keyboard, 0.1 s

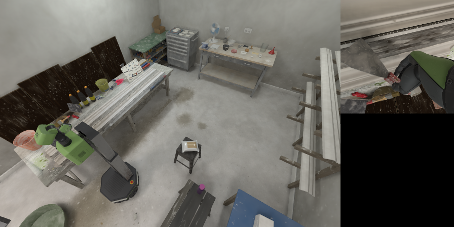R -1422 1576 974, -36 16 92, -43 85 -31, 16, tips 13 32 124, 22 61 125, 4 64 125, -12 55 121. Base. Camera 2388, -3 76 64, 100 4 0

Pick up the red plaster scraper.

> a4 r1 s7 q1 x15 thumb 0 -1 0 index 0 1 0 ring 0 -1 0
